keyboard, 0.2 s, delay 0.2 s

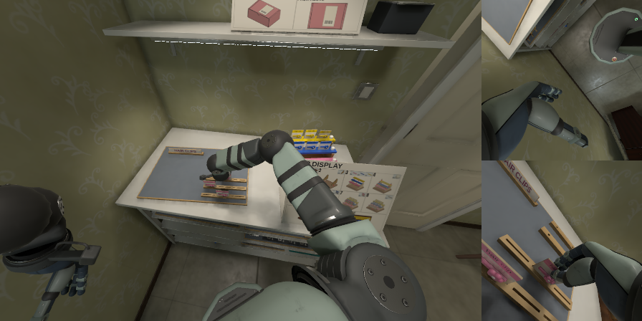R -78 645 503, 2 99 12, 7 -12 99, 0, tips 13 33 104, 21 44 106, 5 44 105, -8 34 51. L -316 380 2, -9 55 -83, 27 -79 -55, 81, tips 13 10 103, 18 -89 104, 3 -90 105, -11 -90 102. Base. Head -26 47. Camera 717, 0 73 68, 100 0 0

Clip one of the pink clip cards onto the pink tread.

R> d24 r22 w5 ring 0 0 -1 L> a1
